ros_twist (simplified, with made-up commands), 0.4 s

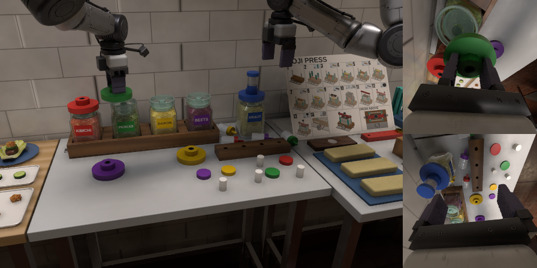R 160 -60 299, 0 1 -100, -98 17 1, 94. L 360 383 223, 7 2 -100, -100 -2 -7, 42. Base. Camera -581 598 515, 79 -43 -44, -47 -88 0

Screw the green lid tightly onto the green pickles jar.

right_twist: {linear: {x: 0.000, y: 0.000, z: 0.000}, angular: {x: 0.00, y: 0.00, z: 0.00}}
right_gripper: {position: 0.094}
left_twist: {linear: {x: 0.066, y: -0.055, z: -0.062}, angular: {x: -0.02, y: -0.06, z: 0.48}}
left_gripper: {position: 0.032}
cmd_vel: {linear: {x: 0.000, y: 0.000}, angular: {z: 0.000}}
